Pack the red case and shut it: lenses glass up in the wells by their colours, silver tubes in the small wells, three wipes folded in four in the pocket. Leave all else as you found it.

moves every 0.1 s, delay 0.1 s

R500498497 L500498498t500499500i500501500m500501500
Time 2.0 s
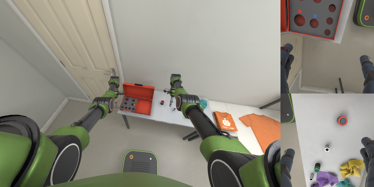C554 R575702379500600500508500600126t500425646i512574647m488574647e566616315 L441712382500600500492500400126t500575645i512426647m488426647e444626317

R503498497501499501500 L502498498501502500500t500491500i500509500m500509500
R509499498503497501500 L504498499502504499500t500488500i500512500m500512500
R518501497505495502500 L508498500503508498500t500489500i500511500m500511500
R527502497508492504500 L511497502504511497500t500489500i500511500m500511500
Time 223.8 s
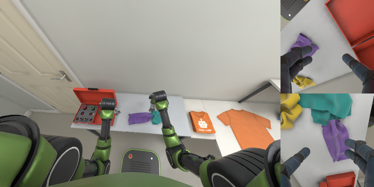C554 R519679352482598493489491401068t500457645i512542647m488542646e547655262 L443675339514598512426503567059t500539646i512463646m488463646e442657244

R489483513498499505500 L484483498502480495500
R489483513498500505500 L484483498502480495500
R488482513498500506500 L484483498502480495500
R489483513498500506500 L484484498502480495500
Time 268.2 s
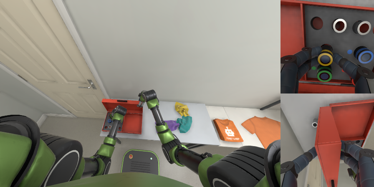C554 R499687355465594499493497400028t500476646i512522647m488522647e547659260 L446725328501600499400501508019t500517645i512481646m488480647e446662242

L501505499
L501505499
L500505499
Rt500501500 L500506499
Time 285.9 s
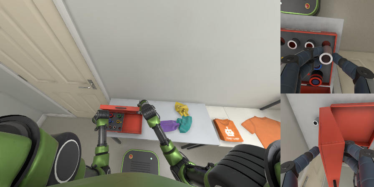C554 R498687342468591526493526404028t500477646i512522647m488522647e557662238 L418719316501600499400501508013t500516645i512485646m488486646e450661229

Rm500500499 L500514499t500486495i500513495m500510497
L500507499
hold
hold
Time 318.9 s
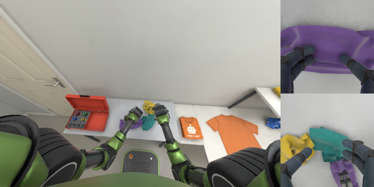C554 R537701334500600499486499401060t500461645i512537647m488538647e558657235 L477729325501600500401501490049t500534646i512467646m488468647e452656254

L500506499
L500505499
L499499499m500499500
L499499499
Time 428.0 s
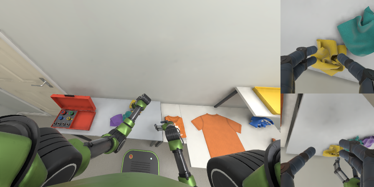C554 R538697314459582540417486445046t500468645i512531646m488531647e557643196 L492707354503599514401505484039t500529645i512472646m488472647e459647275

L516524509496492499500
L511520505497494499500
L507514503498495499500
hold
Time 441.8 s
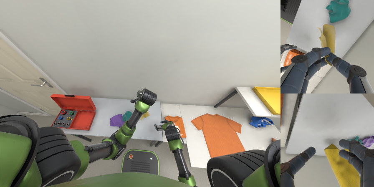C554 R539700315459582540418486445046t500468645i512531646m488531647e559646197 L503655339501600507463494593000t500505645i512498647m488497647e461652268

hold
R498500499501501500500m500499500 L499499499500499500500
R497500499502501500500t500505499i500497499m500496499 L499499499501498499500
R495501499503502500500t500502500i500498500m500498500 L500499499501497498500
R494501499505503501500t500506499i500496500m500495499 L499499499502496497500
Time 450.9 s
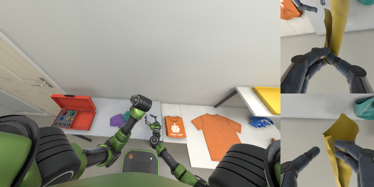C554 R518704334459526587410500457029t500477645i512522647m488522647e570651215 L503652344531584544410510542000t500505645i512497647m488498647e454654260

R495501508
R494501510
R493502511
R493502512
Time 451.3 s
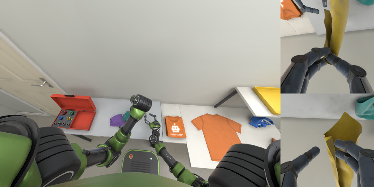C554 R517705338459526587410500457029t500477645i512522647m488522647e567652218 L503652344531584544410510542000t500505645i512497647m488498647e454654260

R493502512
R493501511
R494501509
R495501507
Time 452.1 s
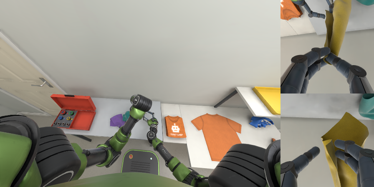C554 R512703343459526587409500458029t500477645i512522647m488522647e562651222 L501649343531584544410510543000t500505645i512497647m488498647e452651259

hold
hold
hold
Ri500499500m500499500
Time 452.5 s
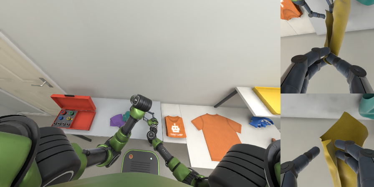C554 R512703343459526587409500458029t500477645i512522647m488522647e561651222 L501649343531584544410510543000t500505645i512497647m488498647e452651259

Rt500504500i500495500m500495500
Ri500495500
Rt500504500i500495500m500495500
Rt500504500i500495500m500495500
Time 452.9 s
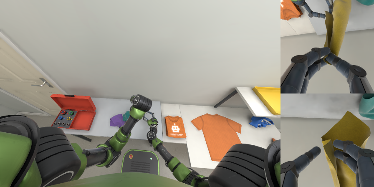C554 R512703343459526587409500458021t500480645i512518647m488518647e562651222 L501649343531584544410510543000t500505645i512497647m488498647e452651259

Rt500504500i500495500m500495500
Rt500504500i500495500m500495500
Rt500504500i500495500m500495500
Rt500504500i500495500m500495500
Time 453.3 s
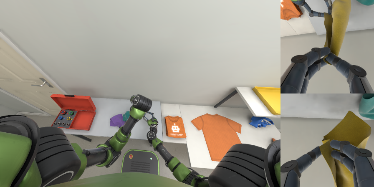C554 R512703343459526587409500458013t500484645i512514647m488514647e562651222 L501649343531584544410510543000t500505645i512497647m488498647e452651259

Rt500504500i500494500m500495500
Rt500504500i500494500m500495500
Rt500504500i500494500m500495500
Rt500504500i500494500m500494500
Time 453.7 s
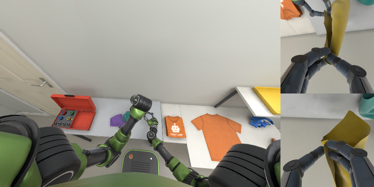C554 R512703343459526587409500458002t500489645i512507647m488508647e562651222 L501649343531584544410510543000t500505645i512497647m488498647e452651259

Rt500504500i500494499m500494499
Rt500505500
Ri500497499m500496499
Rt500506497i500494497m500495497
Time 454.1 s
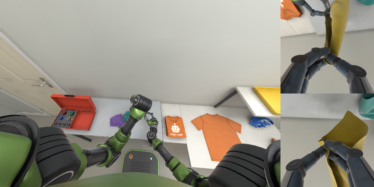C554 R512703343459526587409500458000t500492647i512503648m488504647e562651222 L501649343531584544410510543000t500505645i512497647m488498647e452651259

Rt500514493i500487494m500488494
Rt500521488i500481491m500482491
Rt500522488i500481490m500481491
Rm500482491
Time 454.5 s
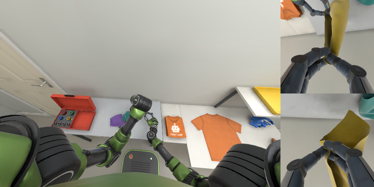C554 R512703343459526587409500458000t500493645i512501647m488503647e562651222 L501649343531584544410510543000t500505645i512497647m488498647e452651259

Rt500521488
hold
hold
hold
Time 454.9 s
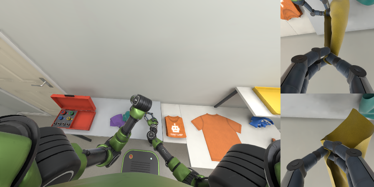C554 R512703343459526587409500458000t500493645i512501647m488502647e562651222 L501650343531584544410510543000t500505645i512497647m488498647e452651259

hold
hold
hold
hold
hold
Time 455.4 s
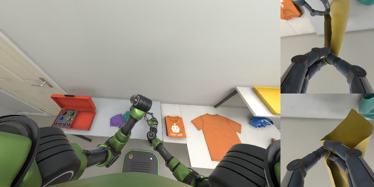C554 R512703343459526587409500458000t500493645i512501647m488502647e562651222 L501650343531584544410510543000t500505645i512497647m488498647e452651259

hold
hold
hold
hold
hold
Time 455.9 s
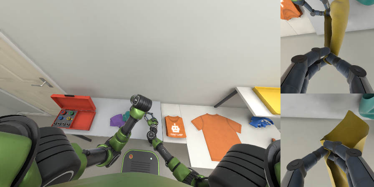C554 R512703343459526587409500458000t500493645i512501647m488502647e562651222 L501649343531584544410510543000t500505645i512497647m488498647e452651259

hold
hold
hold
hold
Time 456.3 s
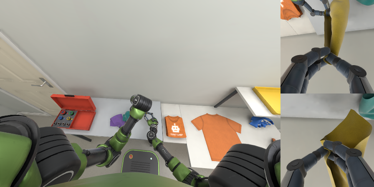C554 R512703343459526587409500458000t500493645i512501647m488502647e562651222 L501649343531584544410510543000t500505645i512497647m488498647e452651259

hold
hold
hold
R501498499499499499500 L498500499500501500500
R503496498498498497500 L497501498500503501500
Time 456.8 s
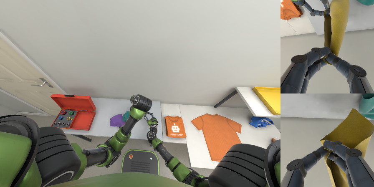C554 R512703343459526587409500458000t500493645i512501647m488502647e562651222 L501650343531584544410510543000t500505645i512497647m488498647e452651259

R507493496497496495500 L496501497500505503500
R509491495495495494500 L496501497499506504500
R511490493494494493500 L495502497499507504500
R511488493493494492500 L494502497499508504500
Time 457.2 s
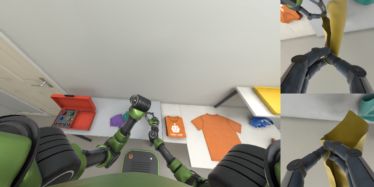C554 R514701342457533584412503453000t500493645i512501647m488502647e563650217 L500650342531586542413508548000t500505645i512497647m488497647e451651258

R511488493493494492500 L493503497499509505500
R511487494493493491500 L493502497499509505500
R512488493493493491500 L494503496499510505500
R512487493493493491500 L494502496499510505500
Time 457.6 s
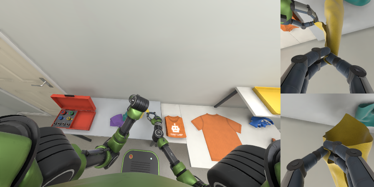C554 R520700340454545576417507445000t500493645i512501647m488502647e565651212 L500654342530588537418504557000t500505645i512497647m488497647e451654258

R511488493493493491500 L494503496499509505500
R511488493493493491500 L494502496499509505500
R511488493493493491500 L494503496498509505500
R512488493493493491500 L494503496498509505500
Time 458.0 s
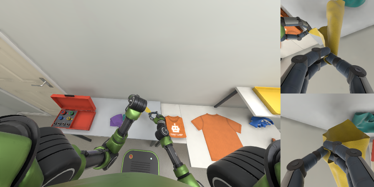C554 R524696338453557568423511438000t500493645i512501647m488502647e563650208 L498655341528590532425500566000t500505645i512497647m488497647e450655257

R511488493493493491500 L494503495499509505500
R511488493492493491500 L494503495499510505500
R510487493492493491500 L494504495499510505500
R509486493493493491500 L495504495499509505500
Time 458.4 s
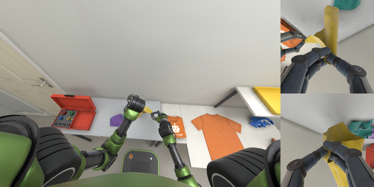C554 R527690335455568558429512430000t500493645i512501647m488502647e558647206 L494654339526593527434496575000t500505645i512497647m488497647e447652255

R507487492493493491500 L495504494499509505500
R506487492494493491500 L495504493499510504500
R505487492494492490500 L494505492499510504500
R505487492494492490500 L494506492499510504500
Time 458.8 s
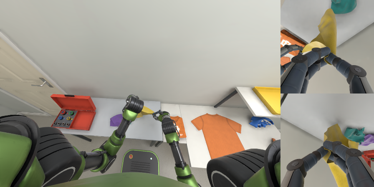C554 R531688333458577548437513423000t500493645i512501646m488502647e559650208 L494658338524594523444494582000t500505645i512498647m488497647e447655253

R504487492494492490500 L494506492499510504500
R504487493494492491500 L495507491499510504500
R503486493494492491500 L495507491499510504500
R503486492494493491500 L496507490499510504500
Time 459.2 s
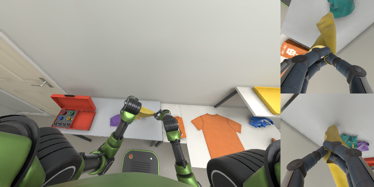C554 R533684330463584539446514417000t500493645i512501646m488502647e558651210 L492661335521596519453493588000t500505645i512498647m488497647e445655251

R503486492494493491500 L496507490499510504500
R503487492495492490500 L496507490499510504500
R503487492495492490500 L496507490499511503500
R502487491494492491500 L495507490499511503500
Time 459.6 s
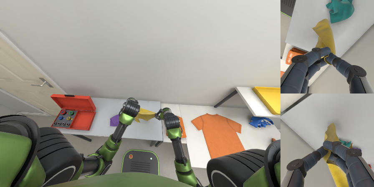C554 R535679327471591529457514411000t500493645i512501646m488502647e558652214 L490664332518597515467492594000t500505645i512498646m488497647e442655246

R502486492494493491500 L495508490499510504500
R502486492494492491500 L496507490499510504500
R503486492494492490500 L496507490499510504500
R503487492494492491500 L496507490499510504500
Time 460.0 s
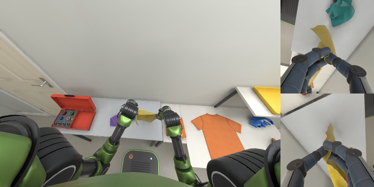C554 R536675324479596519467512406000t500493645i512500646m488502647e558653218 L489667328516598511479492598000t500505645i512498646m488497648e440655243

R502488492495493492500 L496506491499509503500
R502490493495494493500 L497506492499508503500
R501492495496496494500 L498504494499506502500
R501494496497497496500 L498503496500504502500
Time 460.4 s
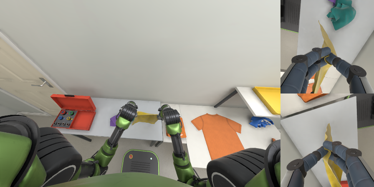C554 R537671322488599511476508403000t500493645i512500646m488502647e557654223 L488669326512599509491492599000t500505645i512498646m488497648e438655240

L499501497500502501500
hold
hold
hold
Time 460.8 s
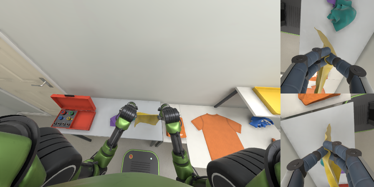C554 R535667320490599509478507403000t500493645i512500646m488502647e555651223 L486667324511599508494493600000t500505645i512498646m488497648e436652240

hold
hold
hold
hold
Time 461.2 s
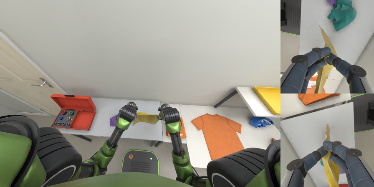C554 R537670321490599509478507403000t500493645i512500646m488502647e557654224 L487670325511599508493493599000t500505645i512498646m488497648e438655240

hold
hold
hold
hold
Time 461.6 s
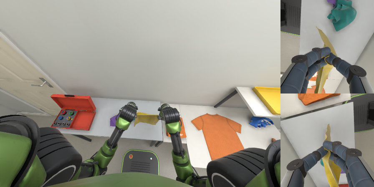C554 R537670321490599509478507403000t500493645i512500646m488502647e557654224 L487670325511599508493493599000t500505645i512498646m488497648e438655240

hold
hold
hold
hold
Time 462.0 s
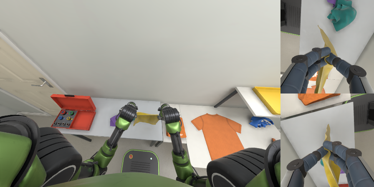C554 R537670321490599509478507403000t500493645i512500646m488502647e557654224 L487670325511599508493493599000t500505645i512498646m488497648e438655240

hold
hold
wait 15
R500500495499500500500 L499500496499500500500
R501500492498500500500 L499500492497500500500
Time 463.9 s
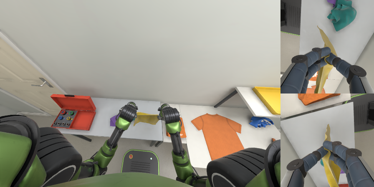C554 R537670321490599509478507403000t500493645i512500646m488502647e557654224 L487670325511599508493493600000t500505645i512498646m488497648e438655240

R501501487496500500500 L499501487495500500500
R501501483494500500500 L500502482494501500500
R501502479493500501500 L500502479493501500500
R501502477492500501500 L499502477492500500500
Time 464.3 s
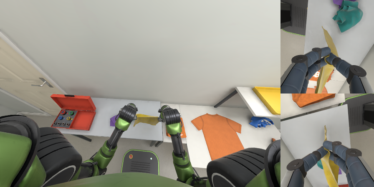C554 R537670315489599503478500403000t500493645i512500646m488502647e558654222 L487671319512599501494500600000t500505645i512498646m488497648e437655239

R501503475491500501500 L499502476491500500500
R502503475491500501500 L499503476491500500500
R502503475491500501500 L500503476491500500500
R502502476491500502500 L500503476491500500500
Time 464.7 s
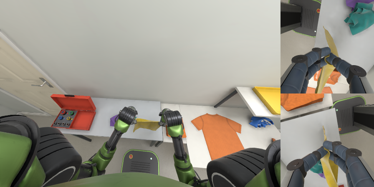C554 R538672307488599492478490403000t500493645i512500646m488502647e558653219 L487672311511599490494510599000t500505645i512498646m488497647e435654238

R501503476491500501500 L500503475491500500500
R501503476491500501500 L499503475491500500500
R501503475491500501500 L499503476491500500500
R502503476491500501500 L499503476491500500500
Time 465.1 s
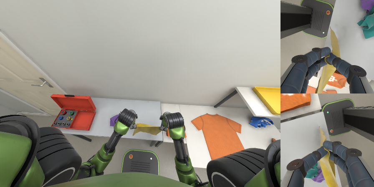C554 R538673299486598483478480405000t500493645i512500646m488502647e558653217 L487673303511598481493520598000t500505645i512498646m488497647e434654236

R502503475491500501500 L499503476491500500500
R502504476491500502500 L499504476490500500500
R501505477490500502500 L499505477490500500500
R501508478490500501500 L499508478490500500500
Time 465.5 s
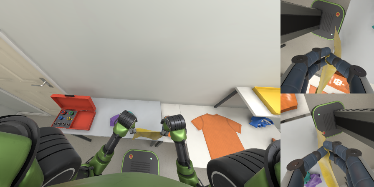C554 R539674289484594471479468408000t500493645i512500646m488502647e559652212 L486674293512594469493532594000t500505645i512498646m488497647e432653234

R501512480 L499512480
R501516482498500500500 L499516483498501500500
R501520486502500500500 L499520486501501500500
R500522490503500500500 L499522490503500500500
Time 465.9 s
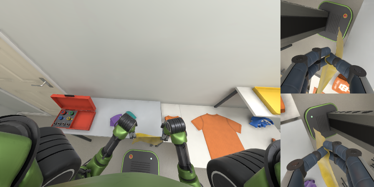C554 R537677282484593466479463410000t500493645i512500646m488502647e558647205 L484677286511593464494537593000t500505645i512498646m488497647e426649230

R500523496504500500500 L499524496504500500500
R501523502504500500500 L499523503504500500500
R501521510504500500500 L500521510504500500500
R502519516 L501518515
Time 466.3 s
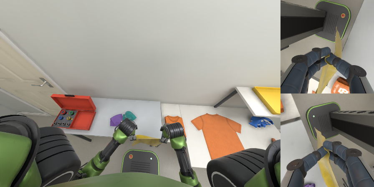C554 R539688283484594470479467408000t500493645i512500646m488502647e562647201 L486688288511594468494533594000t500505645i512498646m488497647e424651228

R502515520503500500500 L501515519503500500500
R502512522 L501512522
R502509523 L501510523502500499500
R502509524502500499500 L501509524502500499500
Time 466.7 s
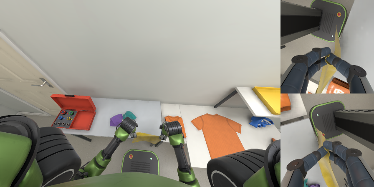C554 R539693290484595472479469407000t500493645i512500646m488502647e559649206 L487693294512595470494531595000t500505645i512498646m488497647e428652229

R502509524 L501509524502500500500
R502509523502500500500 L501509524
R502508523502500500500 L501510523502500500500
R502509522503500500500 L501509523503500500500
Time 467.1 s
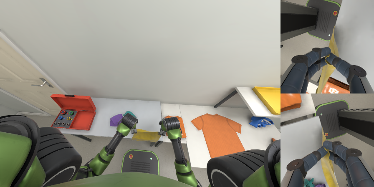C554 R540696299484595474479471407000t500493645i512500646m488502647e557652213 L488696303512595471494530595000t500505645i512498646m488497647e433653233

R502509522 L501509523
R502509522502501500500 L501509523503500500500
R502509522502501500500 L500510523
R502510522502500500500 L501510522502500500500
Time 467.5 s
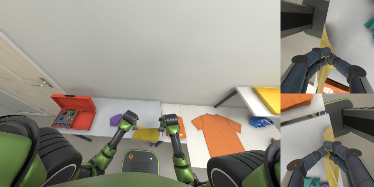C554 R541699306484596476479472406000t500493645i512500646m488502647e556653217 L488699310512596473494527596000t500505645i512498646m488497647e435654236

R501511521502500500500 L501511522502500500500
R501511521502500499500 L501511522
R502512520502500499500 L500512522503500500500
R502512520502500500500 L500512521
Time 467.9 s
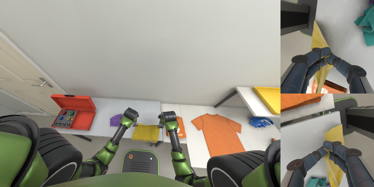C554 R541704315485596478479475406000t500493645i512500646m488502647e555654225 L489704319512596475494526596000t500505645i512498646m488497647e440655242

R502512520502500500500 L500513520503500500500
R501512520503500500500 L501513520
R501513519 L501513521503500500500
R502513519502500500500 L501513521
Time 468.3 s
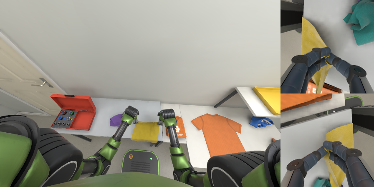C554 R540706321485597480478477405000t500493645i512500646m488502647e552652230 L488706326513597477494524597000t500505645i512498646m488497647e440653245

R502513520502500500500 L500512521503500500500
R502512520502500500500 L500513520
R501512520503500500500 L500512521503500500500
R501512520 L500513521
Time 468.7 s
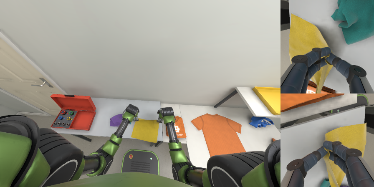C554 R541711329484597482479479405000t500493645i512500646m488502647e552653236 L488711333513597479494522597000t500505645i512498646m488497647e443653250

R502512520 L501512521
R502511520502500499500 L501512521502500500500
R502511520 L501511522503500500500
R502511521503500500500 L500510522
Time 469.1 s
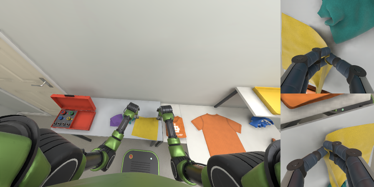C554 R541715336485597483479480404000t500493645i512500646m488502647e551652242 L489715341513597481494520598000t500505645i512498646m488497647e446652256

R502510521 L500509522503500500500
R502509521502501500500 L501509521
R501508519502501499500 L501509520503500500500
R501507516 L500507518
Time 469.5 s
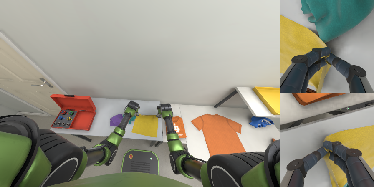C554 R542719343485598485478482404000t500493645i512500646m488502647e551652248 L490719347513598483494518598000t500505645i512498646m488497647e447652260

R501505512502500500500 L499505513
R501503508 L499503509
R500501504
R500500501
